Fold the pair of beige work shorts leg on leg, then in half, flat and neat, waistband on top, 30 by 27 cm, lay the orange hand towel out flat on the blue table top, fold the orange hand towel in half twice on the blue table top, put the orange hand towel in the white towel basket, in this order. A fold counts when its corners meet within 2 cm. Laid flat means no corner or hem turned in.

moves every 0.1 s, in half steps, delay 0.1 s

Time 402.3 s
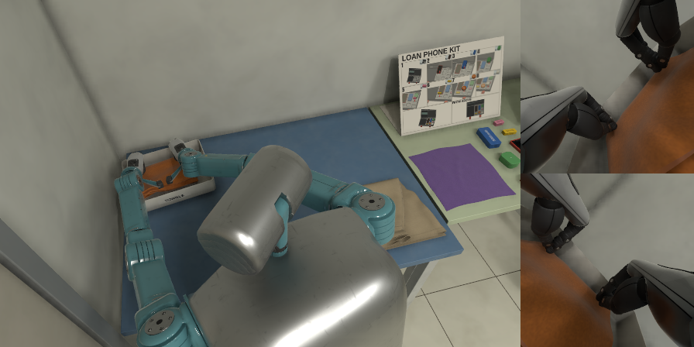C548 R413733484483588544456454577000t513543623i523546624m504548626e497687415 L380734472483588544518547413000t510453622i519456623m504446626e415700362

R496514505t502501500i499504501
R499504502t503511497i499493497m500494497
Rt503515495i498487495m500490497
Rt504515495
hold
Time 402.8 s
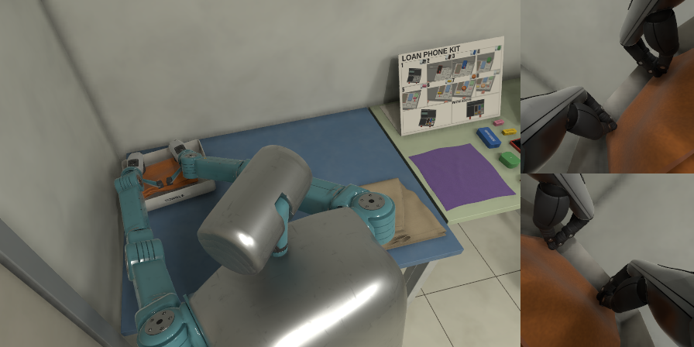C548 R412735484483588544456453577000t512545624i522547625m503549626e494687411 L380734472483588544518547413000t510453622i519456623m504446626e415700362

hold
R501500498498500499500m502493496 L501500498498500499500
R502500496496500498500 L502500496496500498500
R503498493495500497500 L503500495495500497500
R504500491495500497500 L504500491495500497500
R503500488493500497500 L505500489493500497500
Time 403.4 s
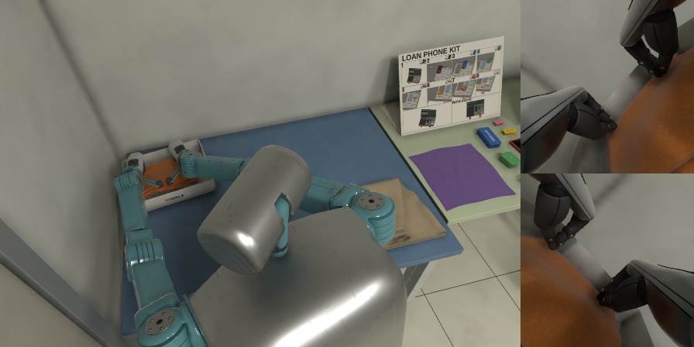C548 R413735483484590542456456578000t512545624i521547625m504549627e496687414 L381734471484590542518544412000t510453622i519456623m504446626e415701362

R503500488493500497500 L504502486493500497500
R505500489491500496500 L503500488492500498500
R506500487490500498500 L504500486490500498500
R506500487490500498500 L506498487491500496500
R504500486491500496500 L506500487491500496500
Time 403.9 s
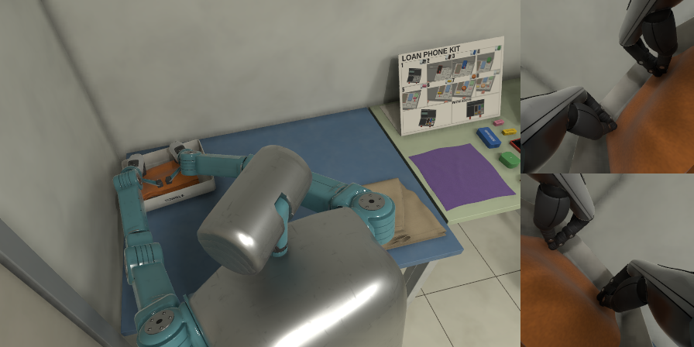C548 R414735480487593535455463581000t512545624i521547625m504549627e499686417 L382734468487593535519537409000t510453622i519456623m504446626e414703361

R503500488491500496500 L503502488491500496500
R504500491493500497500 L502500490493500497500
R504500491495500497500 L503500493495500497500
R503500493495500497500 L503500493495500497500
L503500495
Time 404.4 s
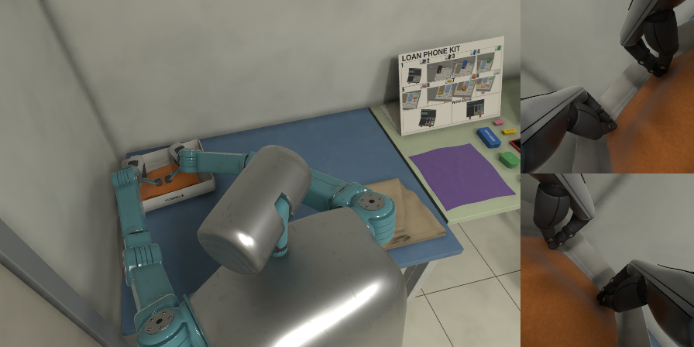C548 R415735477489595529454469583000t512545624i521547625m504549627e500686418 L383735465489595529520531407000t510453622i519456623m504446626e414703360

R501500498 L501500498498500499500
hold
hold
hold
R503494495494500499500 L503494495495500497500
